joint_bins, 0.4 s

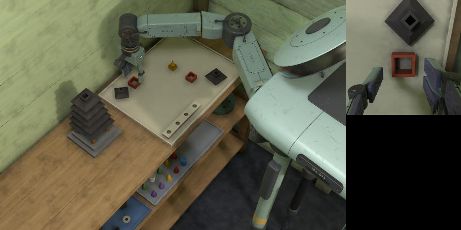R joints 38 95 -92 85 -84 89 -52, 802 47 815, 0 0 -100, 99 16 0, 54. Torso joints 613. Base. Camera -179 793 2247, 42 -41 -81, -70 -71 -1

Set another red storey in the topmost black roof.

128 125 125 128 125 125 128 116 128 128 128 128
